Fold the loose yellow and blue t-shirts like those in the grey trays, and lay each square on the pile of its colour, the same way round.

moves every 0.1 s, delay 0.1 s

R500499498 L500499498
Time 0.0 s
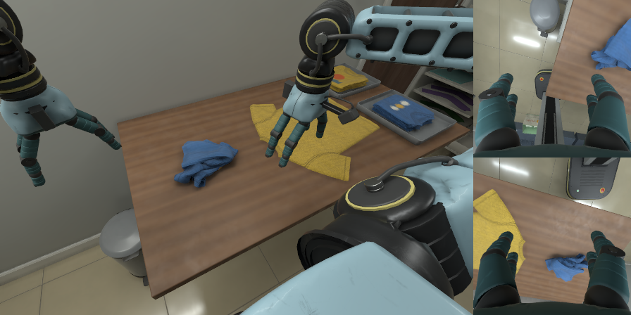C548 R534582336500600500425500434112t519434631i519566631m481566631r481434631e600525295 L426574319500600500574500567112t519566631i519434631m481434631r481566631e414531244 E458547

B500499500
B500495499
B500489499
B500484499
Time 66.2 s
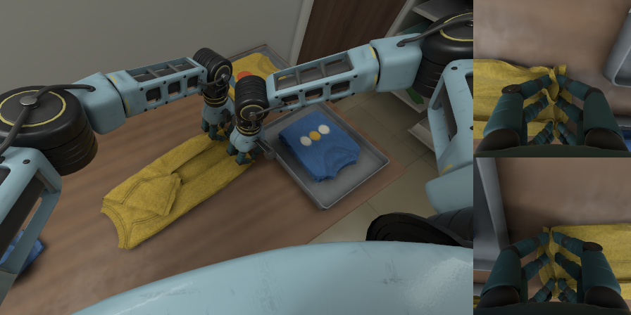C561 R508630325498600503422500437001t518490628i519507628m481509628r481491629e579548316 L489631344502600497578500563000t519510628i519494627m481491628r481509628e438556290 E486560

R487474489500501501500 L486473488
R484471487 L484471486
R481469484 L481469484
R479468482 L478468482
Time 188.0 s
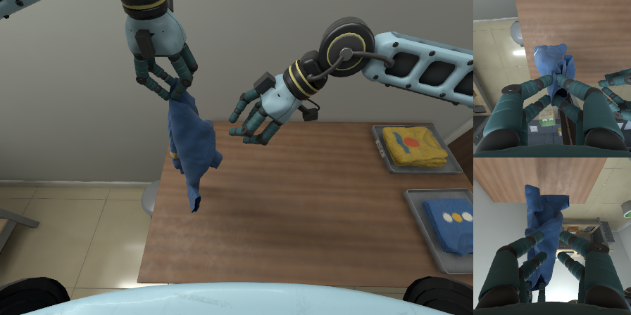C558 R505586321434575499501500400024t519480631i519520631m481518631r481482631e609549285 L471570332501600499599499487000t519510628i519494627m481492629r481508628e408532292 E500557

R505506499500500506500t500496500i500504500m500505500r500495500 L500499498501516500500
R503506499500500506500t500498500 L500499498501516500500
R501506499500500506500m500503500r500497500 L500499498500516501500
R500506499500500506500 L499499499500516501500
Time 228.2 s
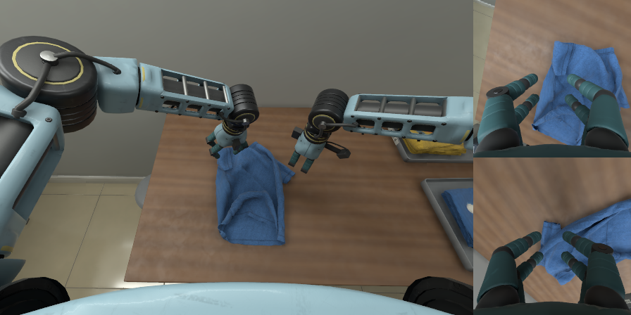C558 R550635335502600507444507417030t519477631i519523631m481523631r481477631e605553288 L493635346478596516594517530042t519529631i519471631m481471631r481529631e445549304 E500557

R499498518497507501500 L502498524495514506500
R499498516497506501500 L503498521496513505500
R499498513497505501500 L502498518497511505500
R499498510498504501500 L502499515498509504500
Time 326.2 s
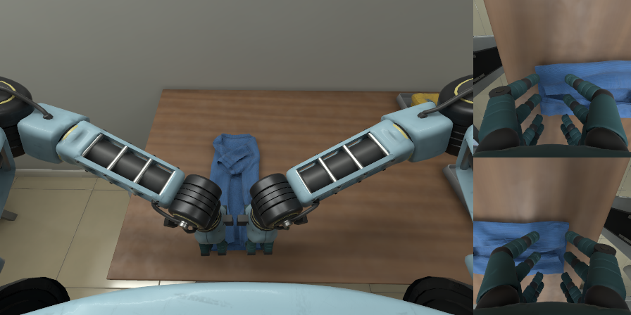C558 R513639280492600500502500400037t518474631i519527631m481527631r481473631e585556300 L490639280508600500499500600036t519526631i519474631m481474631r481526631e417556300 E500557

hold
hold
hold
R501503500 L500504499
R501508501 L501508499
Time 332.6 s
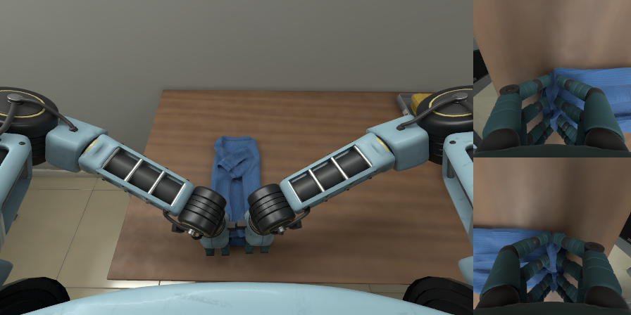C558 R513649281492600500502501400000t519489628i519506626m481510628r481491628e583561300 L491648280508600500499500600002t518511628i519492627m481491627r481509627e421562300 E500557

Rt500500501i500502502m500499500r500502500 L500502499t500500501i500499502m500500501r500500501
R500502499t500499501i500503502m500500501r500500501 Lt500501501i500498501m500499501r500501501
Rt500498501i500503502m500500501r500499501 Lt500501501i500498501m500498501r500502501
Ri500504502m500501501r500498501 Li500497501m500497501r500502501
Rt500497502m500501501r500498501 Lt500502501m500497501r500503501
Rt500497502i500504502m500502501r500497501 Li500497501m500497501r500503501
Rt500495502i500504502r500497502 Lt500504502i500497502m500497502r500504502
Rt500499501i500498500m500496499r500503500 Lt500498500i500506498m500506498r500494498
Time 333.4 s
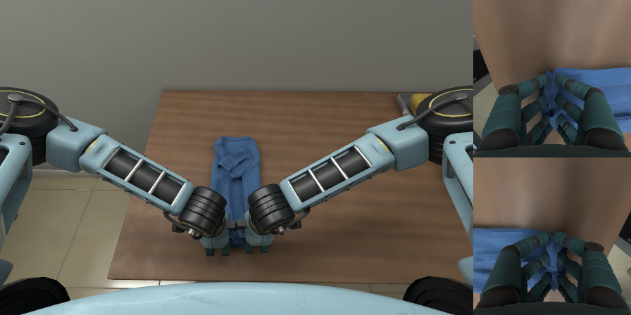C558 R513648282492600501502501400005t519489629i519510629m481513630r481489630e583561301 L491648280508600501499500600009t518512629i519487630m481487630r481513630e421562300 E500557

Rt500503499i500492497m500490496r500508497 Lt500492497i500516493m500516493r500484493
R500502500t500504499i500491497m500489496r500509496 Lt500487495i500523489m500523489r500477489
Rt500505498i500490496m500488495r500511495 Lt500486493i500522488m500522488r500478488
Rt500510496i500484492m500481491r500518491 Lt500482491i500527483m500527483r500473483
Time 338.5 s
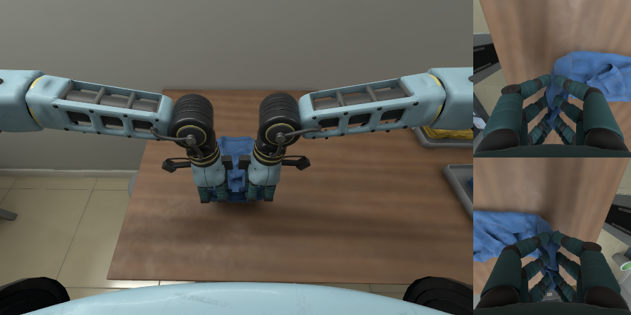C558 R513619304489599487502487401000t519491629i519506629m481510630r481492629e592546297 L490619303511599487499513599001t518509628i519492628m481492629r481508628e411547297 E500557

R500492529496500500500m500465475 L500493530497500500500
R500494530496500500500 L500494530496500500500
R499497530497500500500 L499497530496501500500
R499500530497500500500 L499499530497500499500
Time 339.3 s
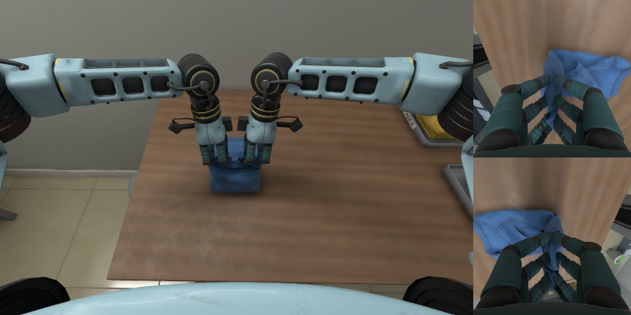C558 R513618325489597477503477403000t519491629i519507629m481510630r481492629e584549301 L490618325511597478500522597001t518509628i519492628m481492629r481508628e419549300 E500557

R499509528497500500500 L499510528496500500500
R499512527496500500500 L499513527496500500500i500532477
R499515526496500500500 L499515526496500500500
R500518524496500500500 L500518525496500500500
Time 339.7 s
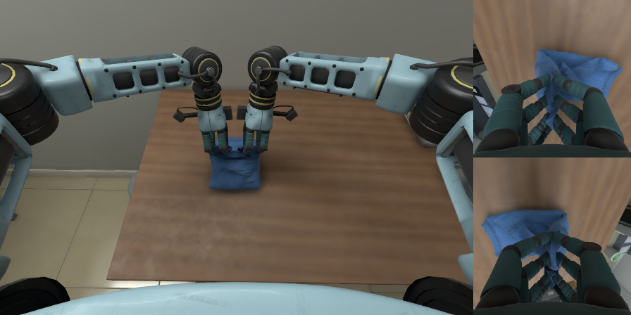C558 R513622335490595471503471404000t519491629i519507629m481510630r481492629e576553303 L490623335511595472500528596001t518509628i519492629m481492629r481508628e426553302 E500557

R500521521496500500500 L500520522496501500500
R500523518496500500500 L500522518496501500500
R500522514496499500500 L500522513496500500500
R499521510496500500500 L500521509496500500500
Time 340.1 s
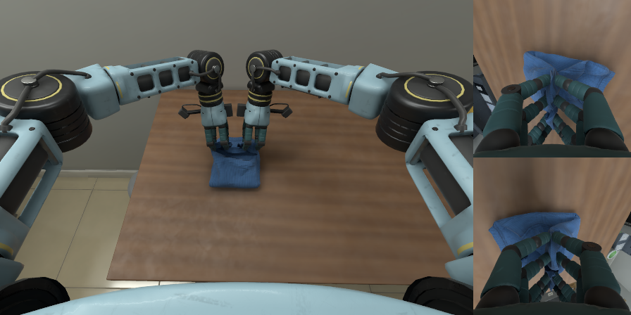C558 R513630342490593466503466406000t519491629i519507629m481510630r481492629e566559303 L490630342511593466501534594001t518509628i519492629m481492629r481508628e436559303 E500557

R499519506496500500500 L500519506497500500500
R500517503497500500500 L500517504497500500500
R500513501498500500500 L500513502498500500500
R500510500 L500510500
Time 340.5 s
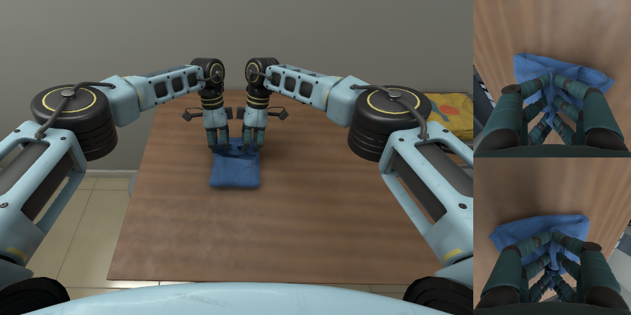C558 R513636344490592461504461408000t519491629i519507629m481510630r481492629e557564303 L490636344511592462501538592001t518509628i519492629m481492629r481508628e443564303 E500557

R500506499499500499500 L500506499
L499503498500500500500
hold
R501499498501500500500
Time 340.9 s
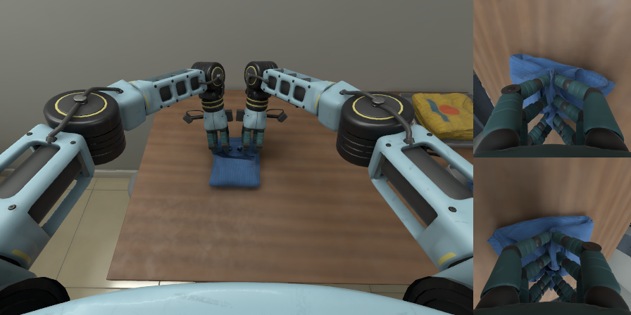C558 R513638345490591460503460408000t519491629i519507629m481510630r481492629e554566302 L490638344511592461501539592001t518509628i519492629m481492629r481508628e444565303 E500557

hold
hold
hold
hold
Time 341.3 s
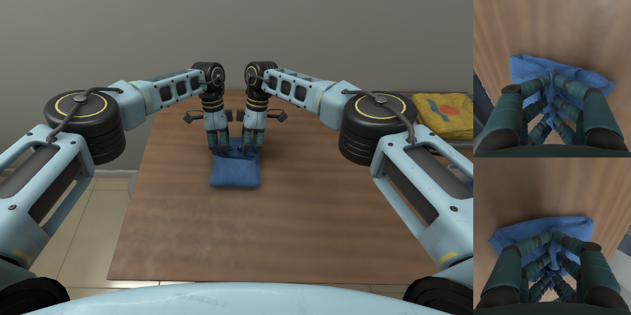C558 R513638345490592461504461408000t519491629i519507629m481510630r481492629e555566302 L490638344511592461501539592001t518509628i519492629m481492629r481508628e444565303 E500557

hold
hold
R500498497 L500498498
hold
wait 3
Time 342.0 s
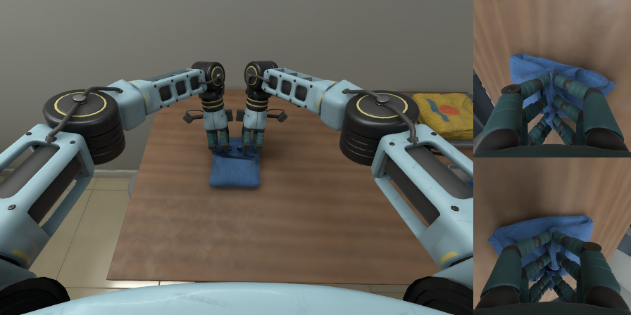C558 R512638345490592461504461408000t519491629i519507629m481510630r481492629e556565302 L490638344511592461501539592001t518509628i519492629m481492629r481508628e444565303 E500557

R501499497501500500500t500519489i500470479m500467477r500530479 L499499498501500500500t501481490i500530479m500531479r500470480
R501500497503500500500t500516492i500474484m500471482r500526484 L499500498503500500500t501482491i500529481m500529481r500472482
R502500497507500500500t500510495i500482490m500479488r500518490 L499500498507500501500t500488495i500520488m500521488r500480489
R502500496509500500500t500499500i500499498m500495497r500502498 L500500497509500501500t500501501i500503498m500503498r500498499
R502499496511501500500t500487502i500515502m500511501r500486502 L500499497511499500500t500513503i500487502m500487502r500514503
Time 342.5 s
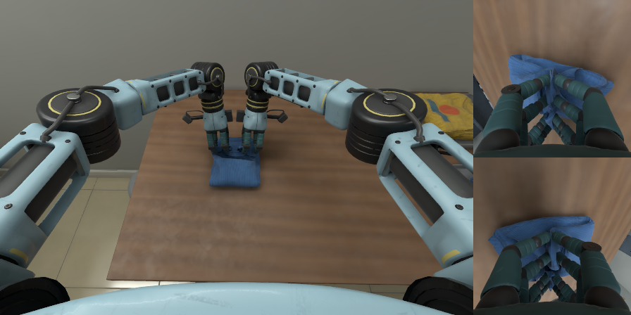C558 R513638344490593466504466406000t519490629i519507629m481510630r481492629e562564303 L489638344511593466501534594001t518509628i519492629m481491629r481508628e440563303 E500557

R501499496511501501500t500489502i500514502m500510501r500488502 L500499497511499500500t500512503
R501499497511501501500t500484502i500520502m500519501r500480502 L499499497511499500500t500518502i500480502m500481502r500520502
R500499497511500501500t500494501i500509501m500509501r500491501 L499499497511499500500t500506500i500491501m500491501r500509501
R500499497511500500500t500492500i500510500m500510500r500490500e513489500 L500499497511499500500t500508500i500490501m500490501r500509501
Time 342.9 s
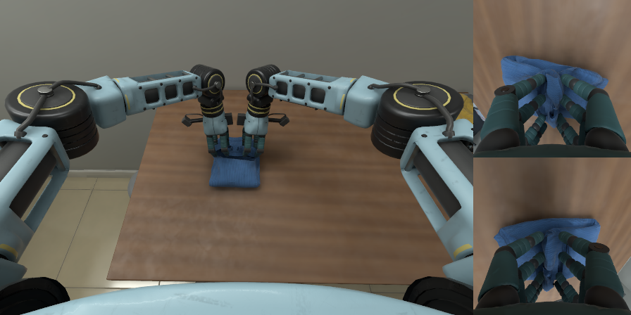C558 R513638344489597478503479402030t519476631i519522631m481523631r481477631e570561303 L489638344511597479500521598031t518525631i519477631m481477631r481523631e432560303 E500557

R500500497511501500500t500495500i500506500 L500499496511500500500m500494500r500505500
R500499498511501500500t500493500i500508500m500507500r500493500 L500499497511500500500t500507500i500493500m500493500r500507500
R500499497511501501500t500495500m500505500r500495500 L500500497511500500500i500495500m500495500
R500499498509500500500t500496500i500505500m500504500r500496500 L501499497509499500500t500504500i500495500m500496500r500505500
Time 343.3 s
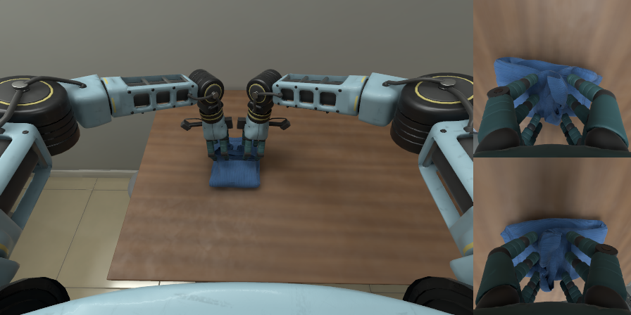C558 R513638344489599492502492400045t519469631i519530631m481530631r481469631e575557303 L489638343510599492499508600045t518531631i519470631m481469631r481530631e427558302 E500557

R500499498507500500500m500503500 L501499497507499500500i500497500r500503500
hold
Rt500499500
hold
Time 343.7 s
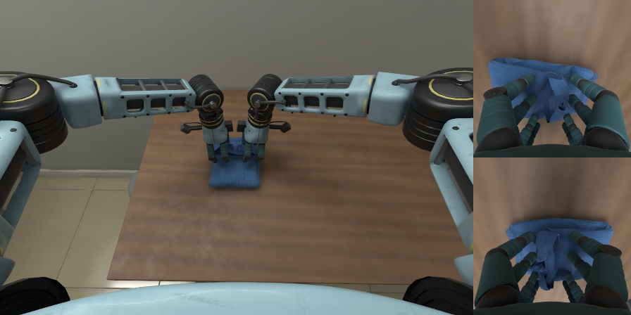C558 R513638344489599499502500400051t519467631i519534631m481534631r481467631e577556302 L490638343510599500498500600051t518534631i519466631m481467631r481534631e425557302 E500557

hold
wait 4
R500500499501500500500 L500499500502500500500
R500499501503500500500 L500499501503500500500e500496500
R500498503506501500500 L499498504506500500500
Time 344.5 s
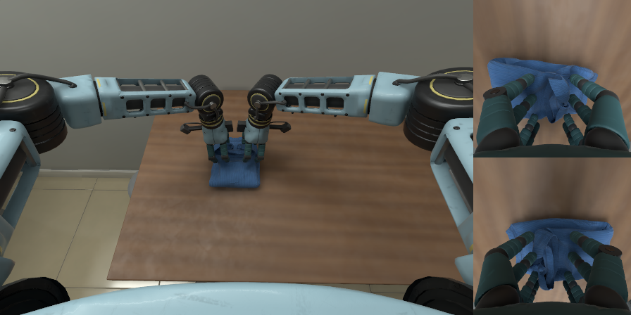C558 R513638344489599500502500400052t519466631i519534631m481534631r481467631e577556302 L490638343510599501498499600051t518534631i519466631m481467631r481534631e425556302 E500557

R500497506508501501500 L499497506508500500500
R500498507509501501500 L499497508509500500500
R500498509510501500500 L500498509509500499500
R500499511509501500500 L500499511508500499500
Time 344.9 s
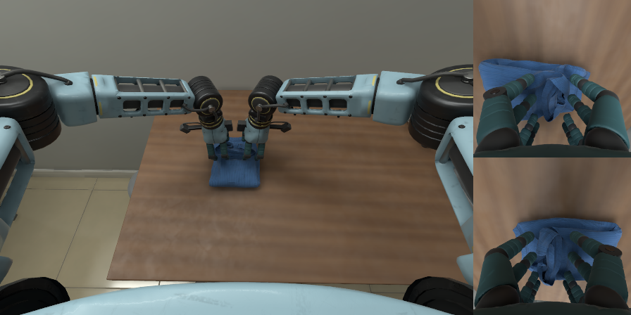C558 R513638346489599509501509400052t519466631i519534631m481534631r481467631e578554302 L489638346510599510498490600051t518534631i519466631m481467631r481534631e424554302 E500557

R500499514507500500500 L500499513507500500500
R500500516505500500500 L500499515505500500500
R500500517504500500500 L500500517505500500500
R500500517504500500500 L500500518
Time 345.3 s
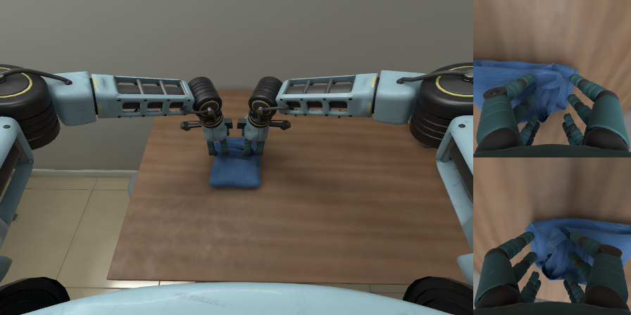C558 R513638352489598517501517401052t519466631i519534631m481534631r481467631e577554302 L489637351511598517498483599051t518534631i519466631m481467631r481534631e425554302 E500557

R500501517 L500501517503500500500
R500501516503500500500 L500501516503500500500
R499502515 L499502515
R499502512 L499502512
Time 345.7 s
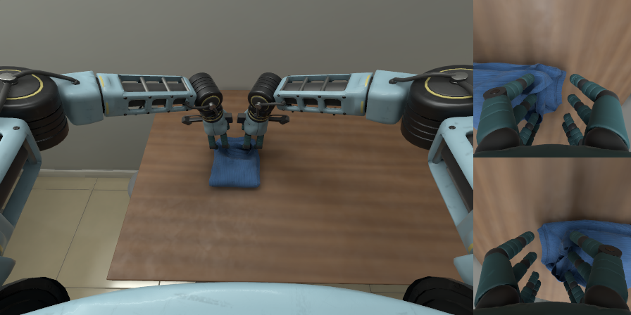C558 R513638358489597520501520402052t519466631i519534631m481534631r481467631e574556303 L489638358511597521498480598051t518534631i519466631m481467631r481534631e428556302 E500557

R500501508 L500501508
R500500504 L500500504
hold
L500499500501500500500
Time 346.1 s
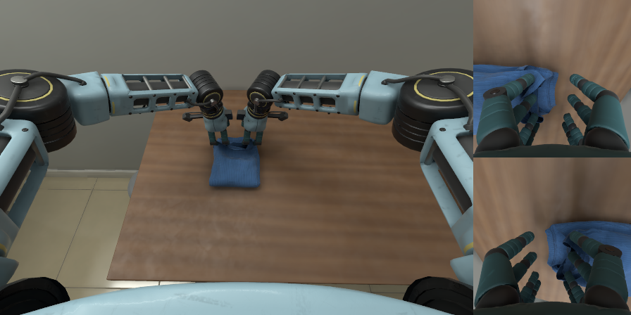C558 R513639361489597521501521402052t519466631i519534631m481534631r481467631e573557303 L489639361511597521498479598051t518534631i519466631m481467631r481534631e429557302 E500557

hold
hold
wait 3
L499500499
R500500502501501500500 L499501501
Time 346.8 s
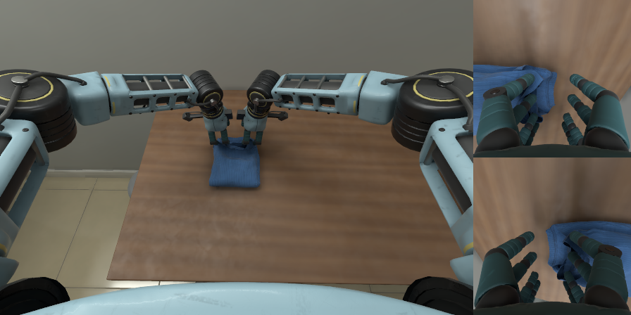C558 R512639361489597521501521402052t519466631i519534631m481534631r481467631e573557303 L489639361511597522498478598051t518534631i519466631m481467631r481534631e429557302 E500557

R500502505502501501500 L500502505501499500500
R500503510 L500503509502499500500
R500504514503500500500 L500504513
R500504517503500500500 L500504517503499500500
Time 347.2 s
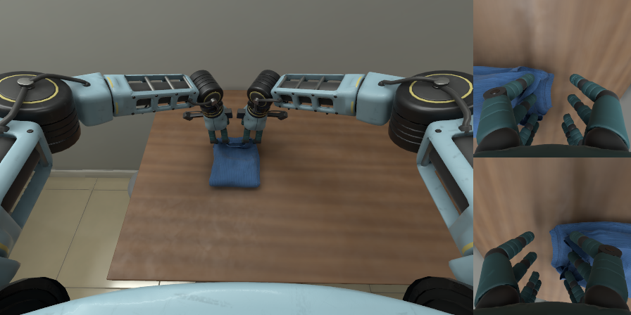C558 R513640365488597523500523403052t519466631i519534631m481534631r481467631e571558303 L489640364511597523497477597051t518534631i519466631m481467631r481534631e431558303 E500557

R499504519503500500500 L500504519
R500502517503500500500 L500502517503500500500
R500500515503500500500 L500500515503500500500
R500494511 L500494511
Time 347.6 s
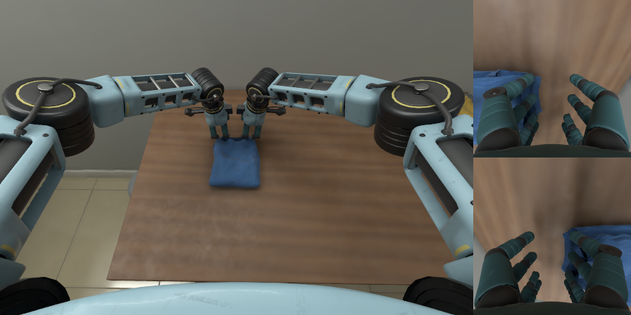C558 R512641371488596526500526403052t519466631i519534631m481534631r481467631e567561303 L489641371511596526497474597051t518534631i519466631m481467631r481534631e435560303 E500557

R499488508 L499488508
R500485504 L499485504
R500485502 L500485502
R500490500 L500490500
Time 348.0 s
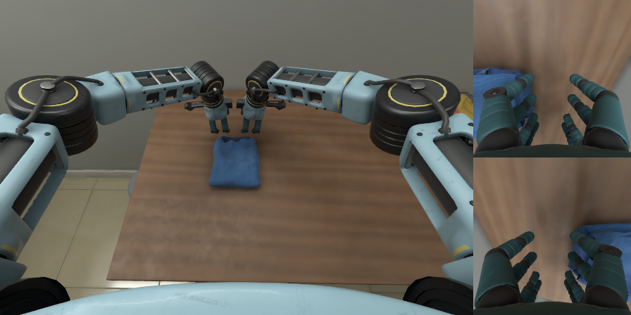C558 R512637374488596527500527404052t519466631i519534631m481534631r481467631e566559303 L489637373511596527497473596051t518534631i519466631m481467631r481534631e436559303 E500557

hold
hold
hold
R501494494 L500493495500500501500
R501488489499500500500t500501500i500499500m500498500r500501500 L500488489i500501500r500499500
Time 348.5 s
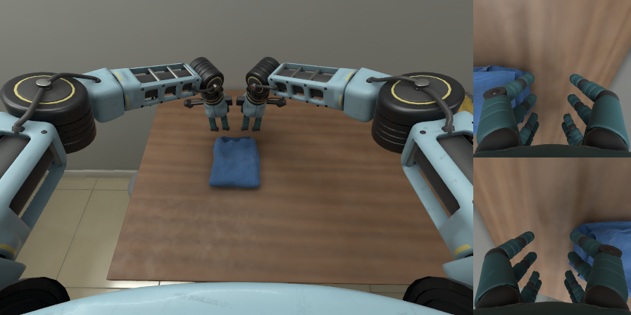C558 R512636374488596527500527404052t519466631i519534631m481534631r481467631e566558304 L489636373511596527497473596051t518534631i519466631m481467631r481534631e435558303 E500557

R501480481499500499500m500499500r500500501 L500480482499500501500
R500477475498500499500r500501500 L500477475498500501500t500499500i500502500m500502500r500498500
R500482468498500499500 L499481468i500501500m500501500r500499500
R500489462497500499500t500501500i500499500m500498500r500502500 L499489462497500501500i500502500m500502500r500498500e481485497
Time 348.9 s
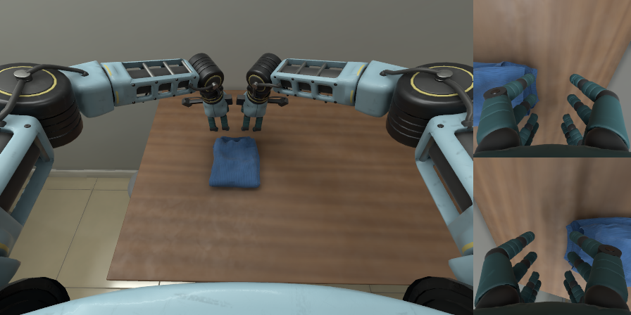C558 R512630367489596526500526403050t519467631i519533631m481533631r481467631e573553303 L489630367509596526497474597050t518533631i519467631m481467631r481533631e429552303 E500557

R499496457m500499500r500501500 L499496457497500500500i500501500m500501500r500500499
R499498454497500500500i500499500m500499500r500502500 L499499453497500500500r500499500
R498500451497499500500r500499500e514489496 L498500451497500500500r500501500
R498499451497499500500r500499500e513490496 L498500450497500500500r500500501e483492494
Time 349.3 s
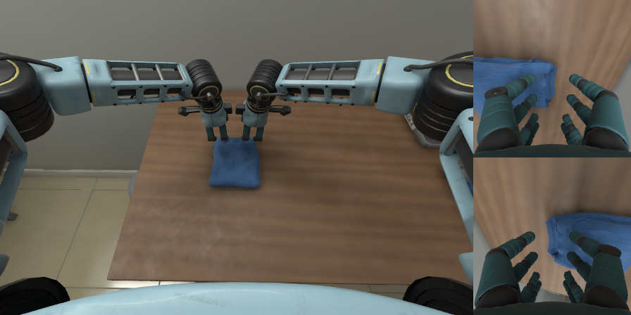C558 R512628353489597523500524403049t519468631i519533631m481532631r481468631e579549302 L489628353509597524497476597049t518533631i519468631m481468631r481532631e421549301 E500557

R499500450497500499500r500499500 L498500450497501500500
R499500451497500500500t500501500i500499500m500498500r500502500 L498500452497501500500t500499500i500502500m500502500r500498500
R500505453498501500500m500499500r500501500 L499505454497501500500i500501500m500501500r500499500
R500509455498502500500 L500509456498502500500i500501500m500501500r500498500
